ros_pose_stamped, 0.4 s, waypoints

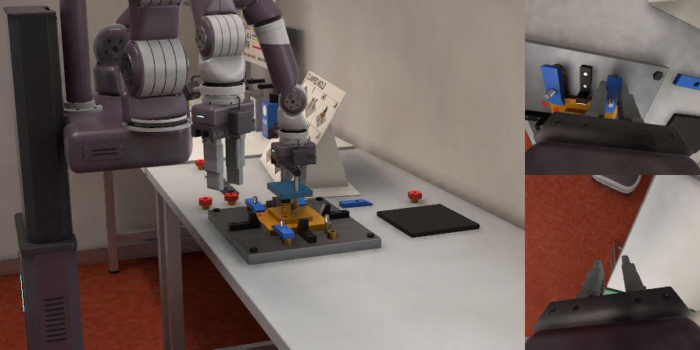R 109 -475 251, 0 -1 -100, 87 49 0, 34. L 420 42 54, 0 0 -100, 100 -2 0, 24. Base. Camera -238 -1699 592, 31 92 -26, 95 -32 -1
right_pose: {position: {x: 0.1086, y: -0.4749, z: 0.2511}, orientation: {x: 0.503, y: 0.864, z: -0.002, w: 0.002}}
right_gripper: {position: 0.0341}
left_pose: {position: {x: 0.4196, y: 0.0423, z: 0.0544}, orientation: {x: 0.714, y: 0.700, z: -0.001, w: 0.001}}
left_gripper: {position: 0.0237}
base: {forward: 0.0000, left: 0.0000, turn_left: 0.000}

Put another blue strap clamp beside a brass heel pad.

right_pose: {position: {x: 0.1085, y: -0.4748, z: 0.2512}, orientation: {x: 0.503, y: 0.864, z: -0.003, w: 0.002}}
left_pose: {position: {x: 0.4193, y: 0.0416, z: 0.0494}, orientation: {x: 0.714, y: 0.700, z: -0.001, w: 0.001}}
left_gripper: {position: 0.0000}
base: {forward: 0.0001, left: 0.0000, turn_left: 0.000}
